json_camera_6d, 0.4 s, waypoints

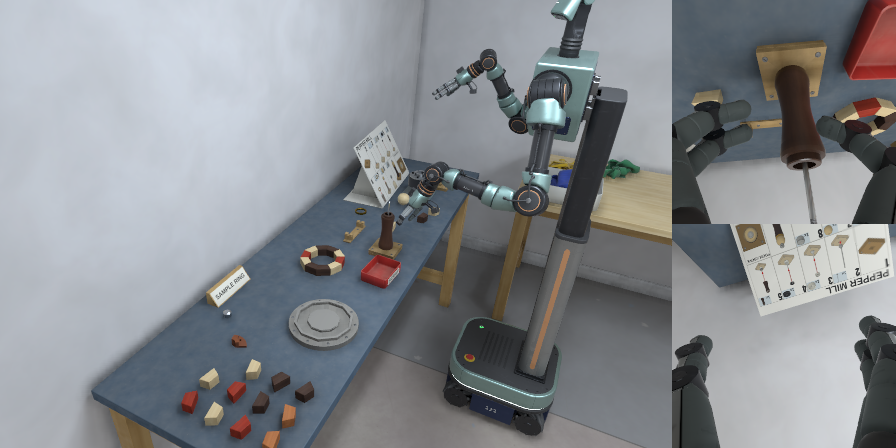R 474 -574 2143, -66 45 60, -55 25 -80, 126, tips 0 -75 146, 12 74 147, -12 74 147. L 249 -12 1792, -41 69 59, -55 33 -77, 53, tips 0 36 133, 12 -34 134, -12 -35 135. Base. Camera 1028, 2 -86 -50
{"right": {"position": [0.474, -0.574, 2.143], "rotation": [0.507, 0.859, -0.076, -0.550, 0.253, -0.796], "gripper": 0.126, "thumb": [0.000, -0.075, 0.146], "index": [0.012, 0.074, 0.147], "middle": [-0.012, 0.074, 0.147]}, "left": {"position": [0.249, -0.012, 1.792], "rotation": [0.731, 0.639, -0.241, -0.545, 0.334, -0.769], "gripper": 0.053, "thumb": [0.000, 0.036, 0.133], "index": [0.012, -0.034, 0.134], "middle": [-0.012, -0.035, 0.135]}, "base": [0.000, 0.000, 0.000]}

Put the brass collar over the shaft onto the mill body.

{"right": {"position": [0.474, -0.575, 2.145], "rotation": [0.507, 0.858, -0.079, -0.550, 0.252, -0.796], "gripper": 0.126, "thumb": [0.000, -0.075, 0.146], "index": [0.012, 0.074, 0.147], "middle": [-0.012, 0.074, 0.147]}, "left": {"position": [0.301, -0.003, 1.841], "rotation": [0.479, 0.594, -0.646, -0.835, 0.080, -0.545], "gripper": 0.053, "thumb": [0.000, 0.036, 0.133], "index": [0.012, -0.035, 0.134], "middle": [-0.012, -0.034, 0.134]}, "base": [0.000, 0.000, 0.000]}
